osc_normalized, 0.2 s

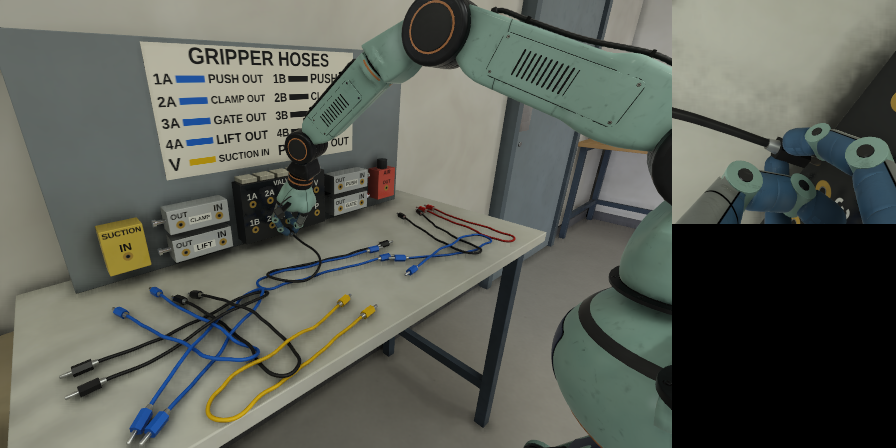R 677 145 51, 35 0 -94, 94 -1 35, 18, tips 0 28 103, 11 2 143, -12 1 143. Base. Camera -55 592 413, 72 -59 -37, -64 -77 -1

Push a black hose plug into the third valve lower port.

[0.008, 0.000, -0.002, 0.000, 0.000, 0.000, 0.79, 0.000, 0.000, 0.000, 0.000, 0.000, 0.000, 0.000, 0.000, 0.000, 0.000, 0.000, 0.000]
